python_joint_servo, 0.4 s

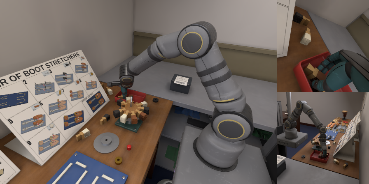R joints 9 30 -5 102 -50 34 92, 520 -179 31, 0 1 -100, 42 -91 -1, 24, tips 12 20 105, 19 57 105, 5 58 106. Torso joints 472. Base. Camera 209 430 486, 30 -80 -53, -92 -38 6
arm.servo_j([0.153, 0.525, -0.081, 1.783, -0.877, 0.601, 1.602])
arm.gripper.move(0.024)
arm.move_thumb(0.012, 0.020, 0.105)
arm.move_index(0.019, 0.057, 0.105)
arm.move_middle(0.005, 0.058, 0.106)
torso.move(0.472)
base.move(0.000, 0.000, 0.000)

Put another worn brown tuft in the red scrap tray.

arm.servo_j([0.178, 0.450, -0.050, 1.767, -0.811, 0.670, 1.502])
arm.gripper.move(0.025)
arm.move_thumb(0.013, 0.020, 0.105)
arm.move_index(0.020, 0.057, 0.105)
